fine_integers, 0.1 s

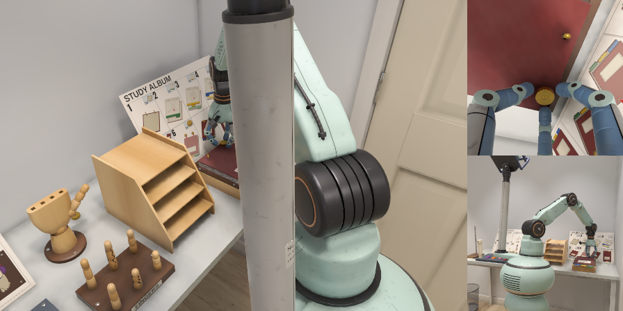R 508 -248 832, 1 0 -100, 100 -4 1, 34, tips 0 -25 147, 21 12 146, -22 12 147. Base. Camera -217 412 1482, 58 -57 -59, -69 -72 1
50751,-24823,83192,22589,21806,111,3416,0,-2546,14674,2136,1248,14629,-2173,1246,14653,0,0,0

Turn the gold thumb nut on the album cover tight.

50767,-24817,83183,16652,26638,115,3419,0,-2626,14683,2149,1249,14624,-2155,1230,14651,0,-1,0
